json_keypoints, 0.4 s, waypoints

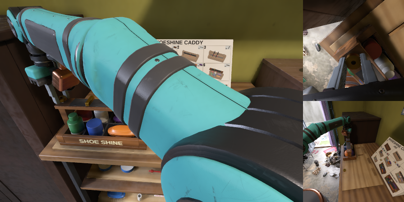R 392 824 965, 0 0 -100, 99 -14 0, 27. Camera 98 366 1245, 77 32 -55, 38 -92 -1
{"arm": {"points": [392.5, 824.0, 1085.1, 369.2, 827.1, 965.2, 415.6, 820.6, 965.1]}}

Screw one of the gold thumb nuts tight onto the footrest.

{"arm": {"points": [392.4, 824.4, 1085.4, 362.1, 828.4, 965.4, 422.4, 820.0, 965.3]}}
